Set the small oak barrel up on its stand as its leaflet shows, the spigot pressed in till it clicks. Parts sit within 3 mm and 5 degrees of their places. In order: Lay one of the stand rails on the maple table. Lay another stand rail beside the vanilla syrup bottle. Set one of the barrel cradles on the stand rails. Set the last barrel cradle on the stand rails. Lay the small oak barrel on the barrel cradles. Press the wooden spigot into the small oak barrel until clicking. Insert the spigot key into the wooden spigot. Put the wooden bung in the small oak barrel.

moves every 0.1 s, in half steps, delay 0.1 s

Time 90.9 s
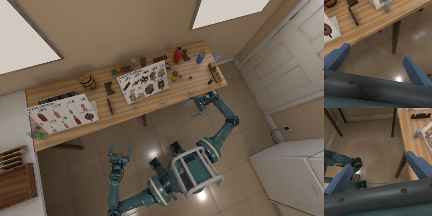C572 R565772331423554466453488587110e658786316 L447786267497566575591533475110e443798168

hold
R500494500 L500494500
R500480500e500480500 L500480500e500480500
R500466500e500466500 L500466500e503466499
R500462500e500462500 L500460500e503462499
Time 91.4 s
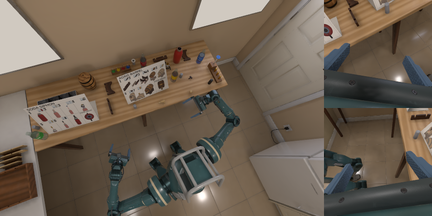C572 R565768331423554466453488587110e658782316 L447782267497566575591533475110e443794168

R500470500e500470500 L500470500e500470500
R500484500 L500484500e500482500
hold
hold
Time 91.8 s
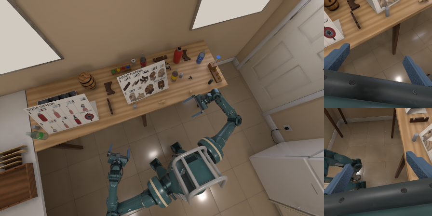C572 R565764331423555466453488587110e658778316 L447778267497566575591533475110e443790168

hold
R500498500
hold
B502498495
B506493485
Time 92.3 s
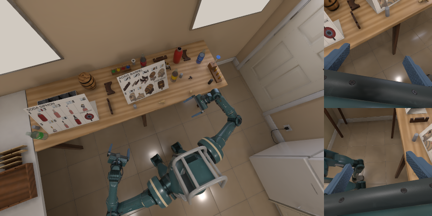C572 R566764332423555466453488588110e659778316 L447778268497566575591533475110e443790169

B512487473
B517481461
B521476450
B524471440
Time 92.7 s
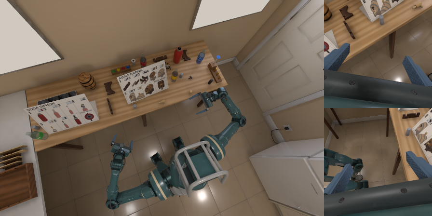C572 R581764340420555475463488592110e671778315 L456778290506566575587533465110e440790192

B527468434
B529466429
B531463424
B531462423
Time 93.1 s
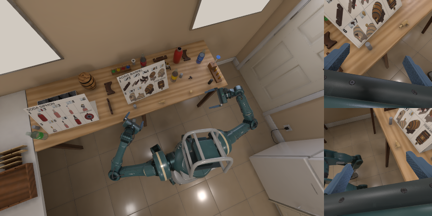C572 R611764353416555493484488598110e695778308 L479778330521566572578533447110e443790238

B530463424
B529465427
B527468433
B525471440
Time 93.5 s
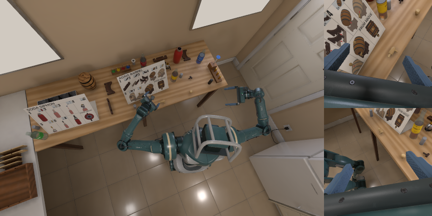C572 R646764358417554511506488599110e717778296 L511778365537566566564533431110e455789283

B521475448
B517480458
B513486469
B508492482
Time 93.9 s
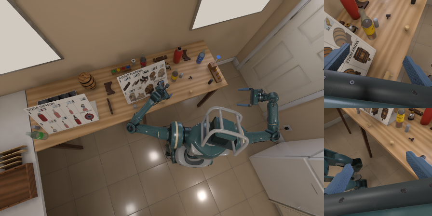C572 R666764358419554522519488598110e728778287 L534778383545566560555533423110e468789308

hold
hold
L475506493500498500460 B500500500
L450514487499494498460
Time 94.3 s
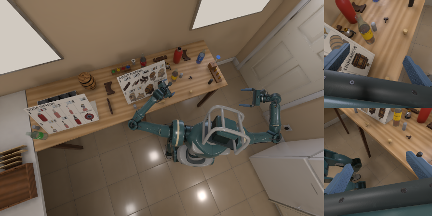C572 R668764357419554523520488597110e729778286 L534778383545566560554533423105e469791309

L420520479499490496460
L395526472499484496460
L383528470499482496460
L383526470499480496460
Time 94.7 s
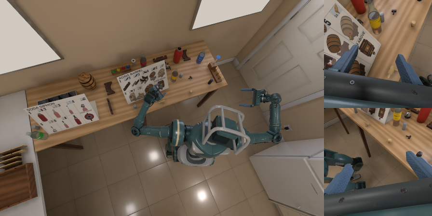C572 R668764357419554523520488597110e729778286 L513783378542564564563531428069e475807298

L383526470499478496465
L383528470498478494500e521530454
L383530470498476494500e513516450
L381530468498476494500e511512457
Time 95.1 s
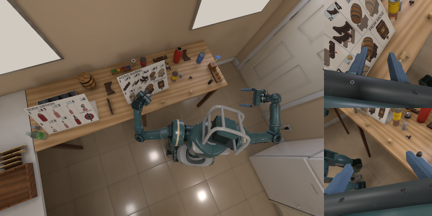C572 R668764358419554523520488597110e729778286 L489789371534563570575527439034e481814288

L381530468498474494500e514512470
L383532470498472494500
L384534472498470494500
L386538471498470492500
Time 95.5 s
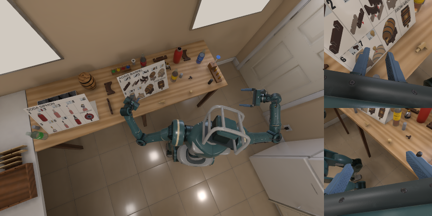C572 R668764358419554523520488597110e729778286 L463795365523562575586523455034e483816282

L385540469499468492500
L386542471499466492500
L388548470499462490500
L388552472499458490500
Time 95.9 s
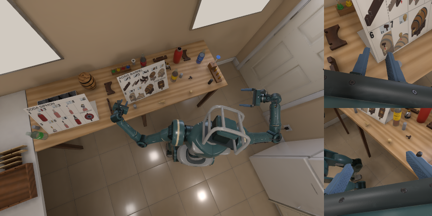C572 R668764357419554523520488597110e729778286 L439804358508561579596516478034e484816280

L390560472498454488500e505506503
L397566472498450488500e507510508
L406572475498446486500e513514507
L421574477498446486500e517518507
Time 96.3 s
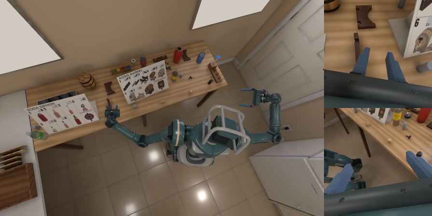C572 R668764358419554523520488597110e729778286 L417818352486562577599505513034e485818280

L447562485499456490500
L470540493498470494500
L489518497499484498500
L498506501
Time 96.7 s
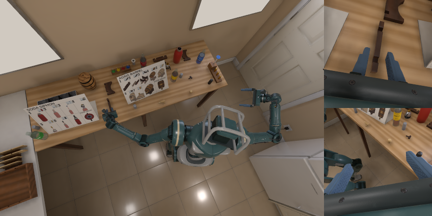C572 R668764358419554523520488597110e730778286 L409828350473564572593500536034e488821281

L501500502500500500500
hold
L499504503
L496520514
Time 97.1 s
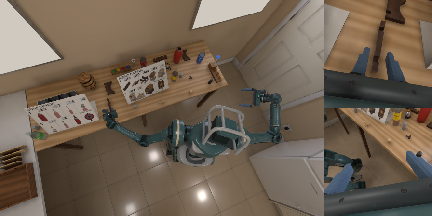C572 R668764358419554523520488597110e730778286 L409828350473564572593500536034e488821282

L492538528498502501500
L491548532
L492544528498502501500
L496534520498502501500
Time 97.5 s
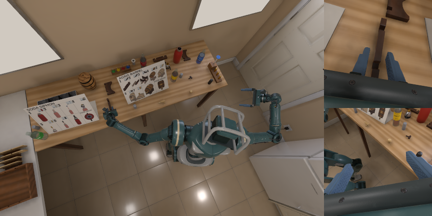C572 R668764358419554523520488597110e730778286 L407837356473565571594500535034e487821285

L496520514
L498510507
hold
hold
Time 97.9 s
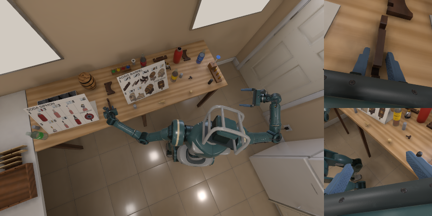C572 R668764358419554523520488597110e730778286 L406840358474565571594501534034e487821286

L502500499500500500466
hold
L499500498
hold
hold
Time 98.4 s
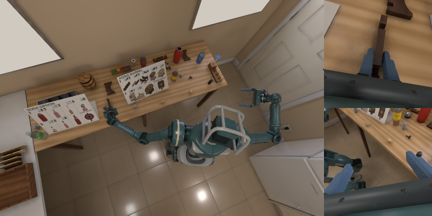C572 R668764358419554523520488597110e730778286 L407840358474565571594501534014e487821286

hold
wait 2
L500488500
L500476500e495496506
L500462500
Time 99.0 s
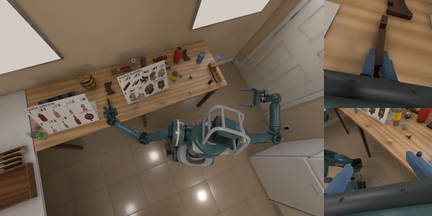C572 R668764358419554523520488597110e729778286 L407838358474565571594501534013e487820286

L506448500502502499500
L534434494504506499500
L567428485508508498500
L584428482510510497500e530524476
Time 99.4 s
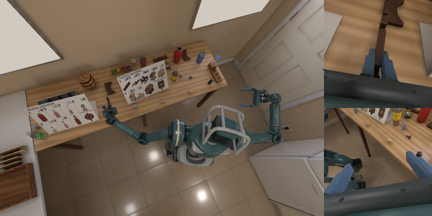C572 R668764358419555523520488597110e729778286 L412826357476564573595500532013e488821283

L592428486510514497500e526522483
L592428492510514497500e521516487
L595430495508514498500e516510491
L597432501507516496500
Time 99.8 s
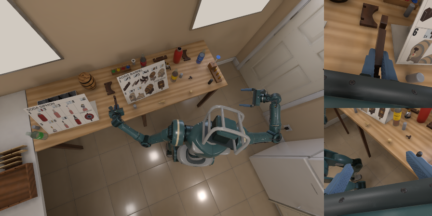C572 R668764358419554523520488597110e730778286 L431810354483559579597497523013e493824280

L596434505505518496500
L598436511504518499500
L599436515504518499500
L595436522501518497500e473478496
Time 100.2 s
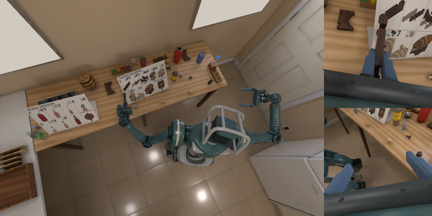C572 R668764357419555523520488597110e729778286 L452796355493557582599495511013e492824280

L593436529499520498500e460464498
L590436539498522501500
L582436547495522504500
L564434562491522505500
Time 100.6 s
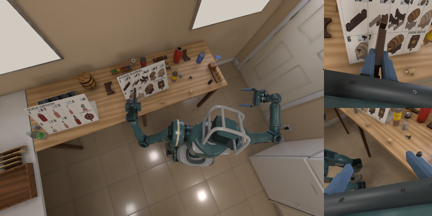C572 R668764357419554523520488597110e729778286 L472783362505558581600495497013e481814283

L542440566489522506500
L519456553492516507500
L503472535495510506500
L498486520
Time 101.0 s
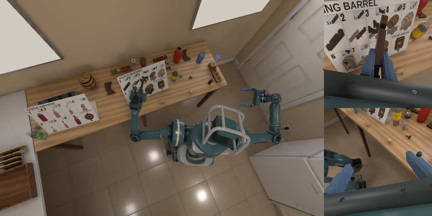C572 R668764358419554523520488597110e729778286 L480772373512564576599499485013e471801290

hold
hold
hold
B502498496
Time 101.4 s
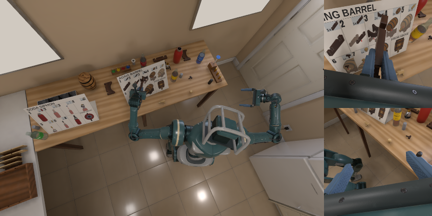C572 R668764358419554523520488597110e729778286 L480771376513565575599500483013e470798292

B509493486
B519486471
B529478457
B536472446
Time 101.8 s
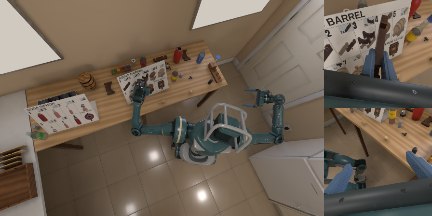C572 R677764358421555528526488596110e733778284 L490771387518564574597500477013e474798301

B541467437
B544464433
B544464432
B541466436
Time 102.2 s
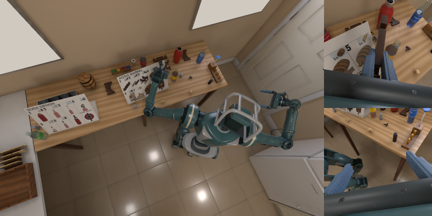C572 R713764357429554544546488588110e752778271 L537771426533565569590500456013e504798348

B537470441
B532475451
B524482463
B514489478
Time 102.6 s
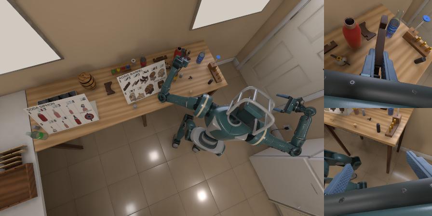C572 R737764351436554555559488580110e763778260 L574771446543565563582500443013e529798374

hold
hold
hold
hold
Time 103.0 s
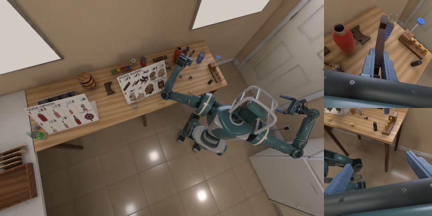C572 R738764350437554556560488579110e764778259 L576771447544565562582500442013e532798375

hold
hold
hold
hold
L506500500500502500500
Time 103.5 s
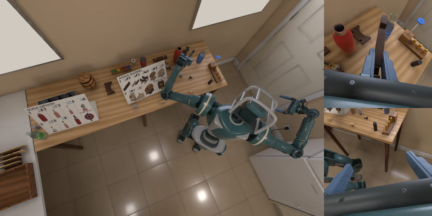C572 R739764350437554555560488579110e764778259 L576771447544565562582500442013e531798375

L515498505500506500500
L527498508500510500500
L539498510500514500500e502488517
L553498510501518499500e505486523
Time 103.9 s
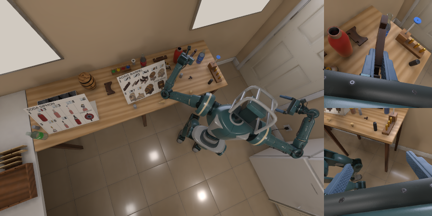C572 R739764350437554556560488579110e764778259 L580771448547565560578500438013e531796376

L563496512501520499500e503480524
L568498511500522500500e503474527
L572500510500526500500e503472527
L575504507501526499500e503472524
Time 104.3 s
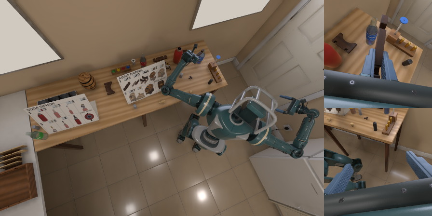C572 R739764350437555556560488579110e764778259 L596770451557565550565500424013e532790383

L573506505501524499500e502468523
L571508505501524499500e501464521
L566510504501522499500e502464520
L558514503501518499500e501466516
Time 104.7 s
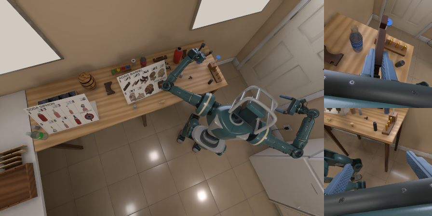C572 R739764350437554555560488579110e764778259 L610772452564565540553500415013e532784387

L549518503500516497500e501470513
L541520506499514499500e502476511
L532524508500510500500e505480512
L525526509501506499500e498476504
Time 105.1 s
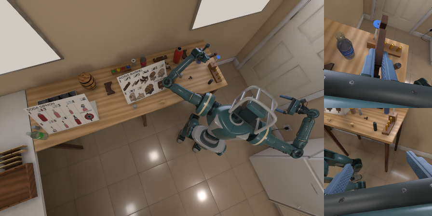C572 R739764350437554556560488579110e764778259 L621777453569565532543500410013e533776391

L517528512501504499500e493472498
L507526513e494474497
L501522513e493474496
L497520511500498500500e493474496
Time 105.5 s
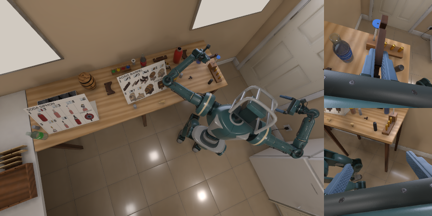C572 R739764350437555555560488579110e764778259 L623783456570564531541500409013e531770390

L494514508e495482494
L494508505500498500500e496488496
L497506503e499492499
hold
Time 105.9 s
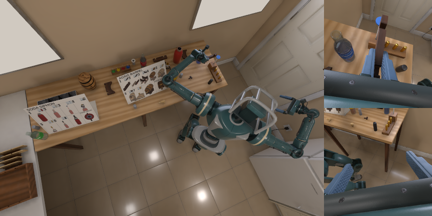C572 R739764350437554555560488579110e764778259 L622785457569564533542500409013e530767389

hold
L500500500
hold
L497498497
L486486483503508506500
L474476464505518514500
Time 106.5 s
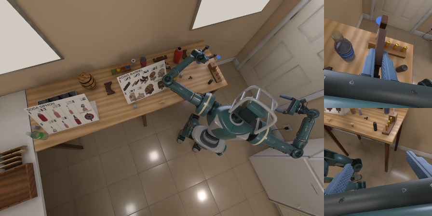C572 R739764350437554555560488579110e764778259 L621785457569564533542500409013e530766389

L458486440510534526500e479420460
L449506425514548536500e479414448
L445518423516554537500
L447530426514558536500
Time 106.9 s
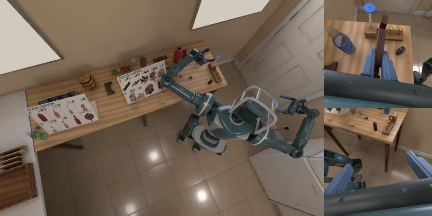C572 R739764350437554555560488579110e764778259 L612784444561576521514515402013e525747378

L450534432513562534500
L451536436512562533500
L455538440510564531500
L457540442509566530500
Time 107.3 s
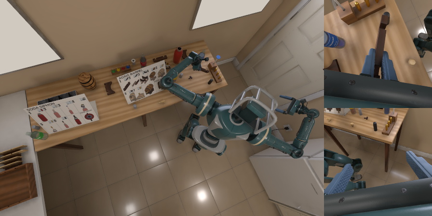C572 R739764350437554555560488579110e764778259 L602790431548587506472522407013e524743373

L459538448507564529500
L461538452506564527500
L461538455503566524500
L462538456502566523500
